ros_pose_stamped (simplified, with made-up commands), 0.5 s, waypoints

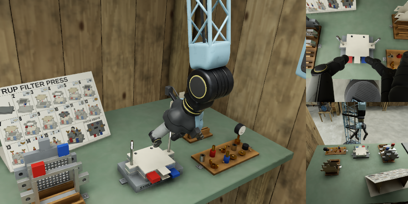R 478 364 1043, 49 20 -85, 39 -92 0, 46, tips 0 -36 176, 30 125 157, 0 33 178, -30 119 162. Base. Camera -208 553 1481, 90 -18 -40, -17 -98 6
pose: {position: {x: 0.4784, y: 0.3643, z: 1.0428}, orientation: {x: -0.942, y: -0.191, z: -0.271, w: 0.053}}
gripper: {position: 0.0462}
thumb: {thumb_x: 0.0000, thumb_y: -0.0362, thumb_z: 0.1757}
index: {index_x: 0.0303, index_y: 0.1250, index_z: 0.1567}
middle: {middle_x: 0.0000, middle_y: 0.0333, middle_z: 0.1777}
ring: {ring_x: -0.0303, ring_y: 0.1186, ring_z: 0.1623}
base: {forward: 0.0000, left: 0.0000, turn_left: 0.000}

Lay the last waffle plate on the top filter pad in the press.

pose: {position: {x: 0.4876, y: 0.4493, z: 1.0788}, orientation: {x: -0.960, y: -0.234, z: -0.102, w: 0.115}}
gripper: {position: 0.0461}
thumb: {thumb_x: 0.0000, thumb_y: -0.0363, thumb_z: 0.1761}
index: {index_x: 0.0303, index_y: 0.1247, index_z: 0.1571}
middle: {middle_x: 0.0000, middle_y: 0.0329, middle_z: 0.1778}
ring: {ring_x: -0.0303, ring_y: 0.1208, ring_z: 0.1599}
base: {forward: -0.0001, left: 0.0000, turn_left: 0.000}
